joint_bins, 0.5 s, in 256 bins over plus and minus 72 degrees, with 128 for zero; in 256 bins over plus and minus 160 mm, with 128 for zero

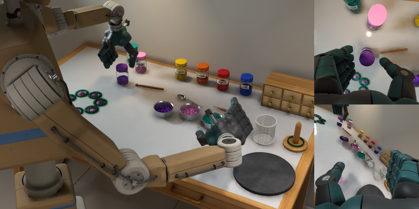R joints 31 3 58 77 -66 -27, 636 45 205, 29 91 -30, 86 -10 50, 139, tips 0 -84 181, 43 81 184, 14 81 184, -14 81 184, -43 81 184. L joints 16 57 50 -127 75 -68, 430 737 122, 9 9 -99, 76 -65 1, 80, tips 0 55 181, 43 -51 184, 14 -51 184, -14 -51 184, -43 -51 184. Torso joints 631. Camera 56 -1201 1228, 22 79 -57, 96 -28 -2

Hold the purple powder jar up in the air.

123 125 128 145 138 143 227 128 128 128 128 128 128 128 128 128 128 128 128 128 128 128 132 123 118 123 122 123 112 128 125 128 128 131 128 128 131 128 128 131 128 128 131 128 128
